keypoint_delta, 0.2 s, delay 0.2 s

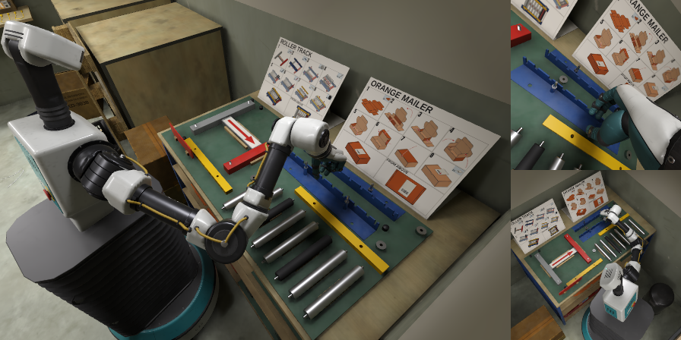R 161 611 551, -7 100 -6, 77 10 63, 18, tips 15 30 125, 24 63 125, 6 63 126, -10 40 66, -21 39 60. Base. Camera 757, -5 73 68, 100 6 0

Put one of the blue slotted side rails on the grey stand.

R500500499503500504496499498t500500500i500500500m500500500r500500500l500500500 B518496552
